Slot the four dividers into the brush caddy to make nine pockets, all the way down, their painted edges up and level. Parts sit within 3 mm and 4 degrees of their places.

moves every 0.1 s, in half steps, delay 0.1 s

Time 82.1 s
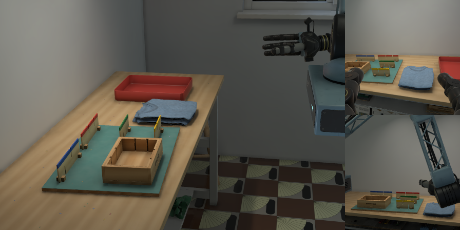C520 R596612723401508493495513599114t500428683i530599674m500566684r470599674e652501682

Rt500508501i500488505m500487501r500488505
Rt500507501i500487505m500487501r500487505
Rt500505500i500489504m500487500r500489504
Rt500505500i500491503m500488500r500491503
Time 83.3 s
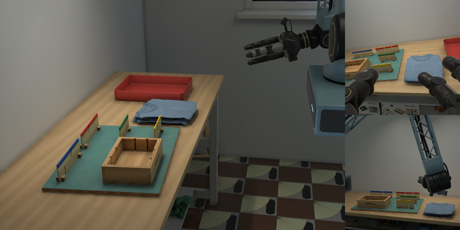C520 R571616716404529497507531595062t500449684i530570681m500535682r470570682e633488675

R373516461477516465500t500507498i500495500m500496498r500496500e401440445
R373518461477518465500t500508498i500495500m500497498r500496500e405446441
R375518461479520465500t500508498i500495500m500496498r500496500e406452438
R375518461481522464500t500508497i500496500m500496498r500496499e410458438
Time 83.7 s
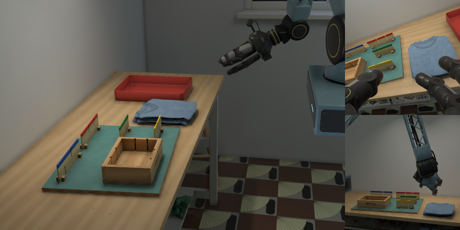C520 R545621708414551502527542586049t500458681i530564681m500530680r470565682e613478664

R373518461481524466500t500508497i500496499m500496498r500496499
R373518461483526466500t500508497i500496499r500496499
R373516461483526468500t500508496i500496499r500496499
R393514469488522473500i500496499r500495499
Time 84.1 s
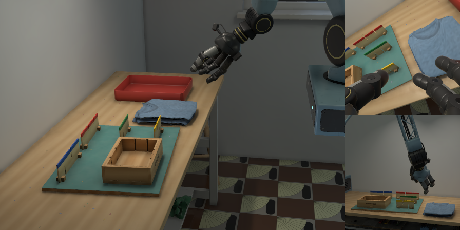C520 R519625701429570507551545573036t500468678i530559680m500527678r470560680e596472653

R424510478493518481500i500496499r500496499
R450506487496514486500i500496499r500496499
R454504486496512488500i500496499r500496499
R452506487496510488500i500496499r500496499e483504494
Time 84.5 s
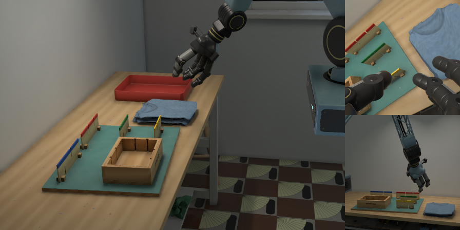C520 R506627697438578511564542565032t500471676i530554679m500526678r470554679e587472648

R454508486496510488500i500497499r500496499e511510521
R456506488497510490500e535518546
R456504490497512490500e536524552
R454506486497512490500e518526540
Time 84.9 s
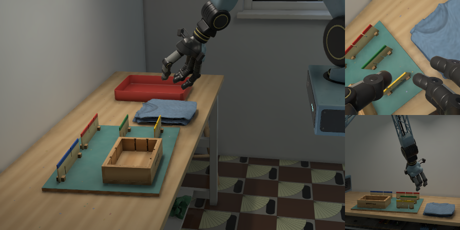C520 R497629694444582513571538559032t500471676i530551678m500526678r470551678e590474652

R452504487497510490500e497524525
R454504486497510490500e482518515
R441508482496514488500e458520506
R422514477496520484500e431526496
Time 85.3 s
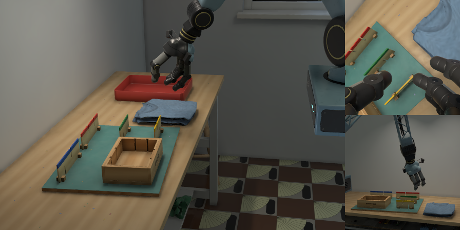C520 R486630691453587515579534551032t500471676i530551678m500526678r470551678e588480659

R412514476497524482500e411526482
R414512476497522482500e400522468
R420512477498520484500e399520456
R426510478500520484500e404520449
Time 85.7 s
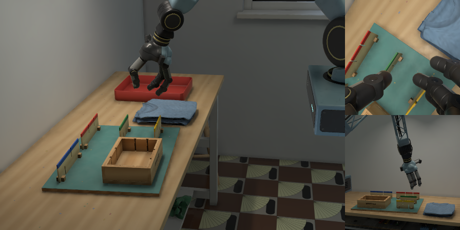C520 R469633687467592519590525537032t500471676i530551678m500526678r470551678e570485655

R428510478502520486500e406524447
R430512480502520486500e407526442
R431512481502520486500e406530438
R431512481502520488500e408536436
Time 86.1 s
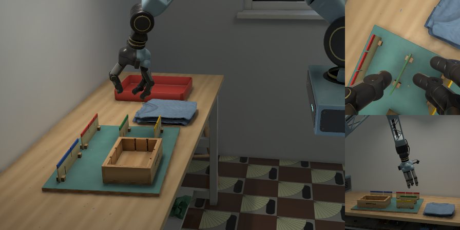C520 R457635683478595522595516525032t500471676i530551678m500526678r470551678e556489647

R431512481502520488500e410542432
R433516481504520487500e409550428
R431518481506520487500e411556426
R433518481506520487500e413564425
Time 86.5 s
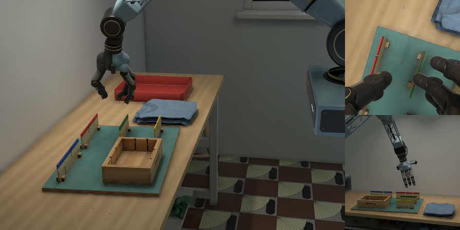C520 R441639678492596526599506509032t500471676i530551678m500526678r470551678e533501630

R437522483506520487500e414574423
R441530484506522487500e414588421
R443536486506522487500e418600421
R448540487508520487500e425612426
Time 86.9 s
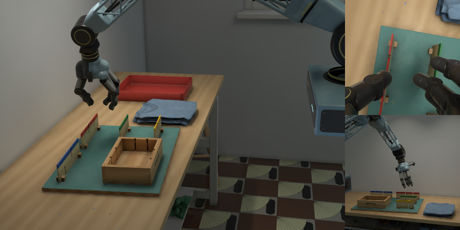C520 R428644675506595529600496494032t500471676i530551678m500526678r470551678e516519615

R460544489509518489500e438610434
R475544493507516491500e452600446
R490528497505508495500
hold
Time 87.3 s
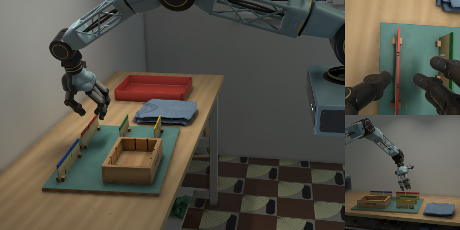C520 R422652673516593532598489483032t500471676i530551678m500526678r470551678e506538605

hold
R500500500500500500500
R500502500
hold
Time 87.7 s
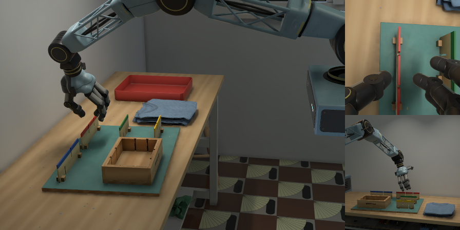C520 R422653673516593532598489483032t500471676i530551678m500526678r470551678e506539604

hold
R500502500
R498518500
R498534500
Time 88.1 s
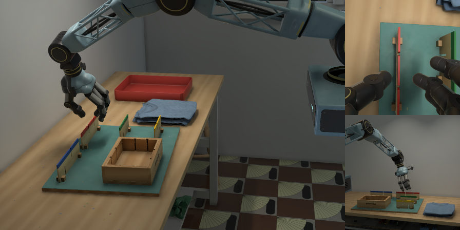C520 R422654673516593532598489483032t500471676i530551678m500526678r470551678e506540605

R498544500
R500544498
R502534500
R500524500e493520495
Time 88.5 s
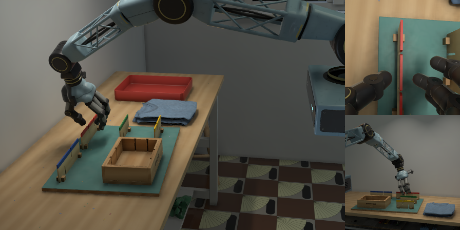C520 R422662673516593532598489483032t500471676i530551678m500526678r470551678e504545605

R500512500
hold
hold
hold
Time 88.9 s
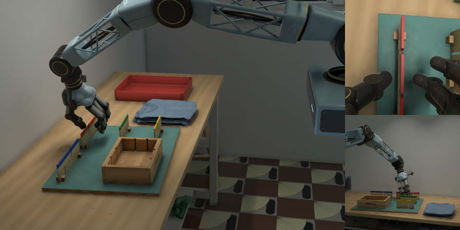C520 R422664673516593532598489483032t500471676i530551678m500526678r470551678e504547604

Rt500510501m500494501
R500500500m500493500
Rt500510500m500492499
Rt500512498m500491498
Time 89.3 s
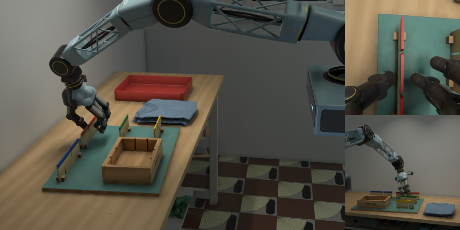C520 R422664673516593532598489483017t500480677i530551678m500520678r470551678e504547604

Rm500491498
Rt500507499m500492499
Rm500492498
Rt500503500m500492498
